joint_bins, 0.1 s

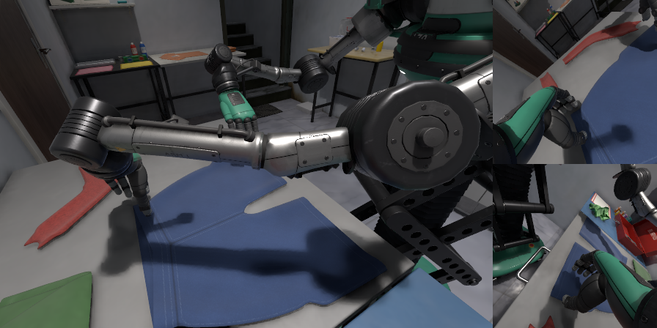R joints 46 19 -33 85 74 -103 -75, 462 -68 192, 0 -1 -100, -46 89 0, 54, tips 15 13 124, 21 81 126, 4 82 125, -12 82 122, -27 84 109. L joints 65 11 -24 42 57 -75 -58, 667 137 186, 0 0 -100, -46 89 0, 54, tips 15 -13 124, 21 -81 126, 4 -82 125, -12 -82 122, -27 -84 109. Torso joints 245. Base. Camera 450 467 487, 2 -82 -57, -100 1 -5

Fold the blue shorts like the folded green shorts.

128 128 128 128 128 128 128 142 128 128 128 128 128 128 128 128 128 128 128 128 128 128 128 128 128 128 128 128 128 128 143 128 128 128 128 128 128 128 128 128 128 128 128 128 128 128 128 128 128 128
